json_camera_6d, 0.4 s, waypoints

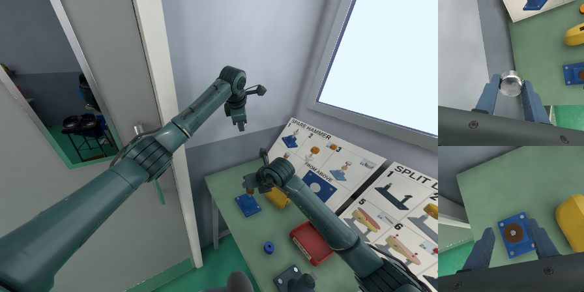R 130 149 582, -15 39 91, 96 -15 22, 50. L 89 -87 585, 25 47 85, 3 87 -49, 32. Base. Camera 590, 0 -83 -55
{"right": {"position": [0.130, 0.149, 0.582], "rotation": [-0.224, -0.910, 0.350, 0.963, -0.151, 0.224], "gripper": 0.050}, "left": {"position": [0.089, -0.087, 0.585], "rotation": [0.969, -0.144, -0.200, 0.027, 0.869, -0.494], "gripper": 0.032}, "base": [0.000, 0.000, 0.000]}

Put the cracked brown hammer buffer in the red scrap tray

{"right": {"position": [0.131, 0.174, 0.599], "rotation": [-0.223, -0.910, 0.348, 0.963, -0.150, 0.224], "gripper": 0.050}, "left": {"position": [0.089, -0.087, 0.584], "rotation": [0.969, -0.144, -0.200, 0.027, 0.869, -0.493], "gripper": 0.022}, "base": [0.000, 0.000, 0.000]}
